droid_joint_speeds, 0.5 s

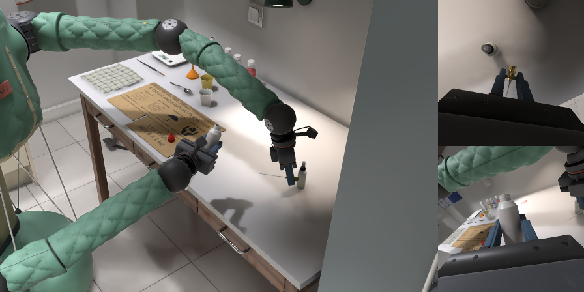R joints 53 45 -51 104 121 -35 141, 828 -74 188, 26 96 -11, 93 -28 -22, 37. L joints 95 5 -108 48 96 -70 -126, 1065 -50 76, 23 0 -97, 18 -98 4, 23. Torso joints 523. Camera 1090 -1217 1014, -17 80 -58, 98 21 1

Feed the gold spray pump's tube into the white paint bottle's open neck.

[-0.02, 0.00, 0.01, -0.01, 0.01, 0.00, -0.02, 0.70, 0.17, 0.47, -0.05, 0.84, -0.52, 0.59, 0.54, 0.83, 0.010]
